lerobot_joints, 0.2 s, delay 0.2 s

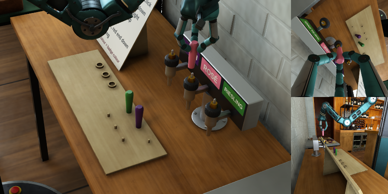R joints -31 41 92 -29 -102 -147, 550 217 301, 0 0 -100, -96 29 0, 18, tips 0 -17 151, 15 9 151, -15 8 151. Torso joints 777. Base. Camera 709 -799 1010, -20 72 -66, 95 30 4
{"j1.pos": -30.5, "j2.pos": 41.5, "j3.pos": 91.7, "j4.pos": -28.9, "j5.pos": -102.1, "j6.pos": -146.8, "grip.pos": 12, "thumb_x.pos": 0.0, "thumb_y.pos": -17.1, "thumb_z.pos": 151.2, "index_x.pos": 15.4, "index_y.pos": 8.9, "index_z.pos": 151.3, "middle_x.pos": -14.5, "middle_y.pos": 8.4, "middle_z.pos": 151.3, "t1.pos": 776.5, "forward.pos": 0.0, "left.pos": 0.0, "turn_left.pos": 0.0}

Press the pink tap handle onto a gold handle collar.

{"j1.pos": -31.0, "j2.pos": 41.5, "j3.pos": 88.7, "j4.pos": -28.8, "j5.pos": -99.5, "j6.pos": -145.0, "grip.pos": 2, "thumb_x.pos": 0.0, "thumb_y.pos": 6.9, "thumb_z.pos": 137.4, "index_x.pos": -14.6, "index_y.pos": -8.5, "index_z.pos": 128.9, "middle_x.pos": 15.5, "middle_y.pos": -7.6, "middle_z.pos": 129.4, "t1.pos": 776.5, "forward.pos": 0.0, "left.pos": 0.0, "turn_left.pos": 0.0}
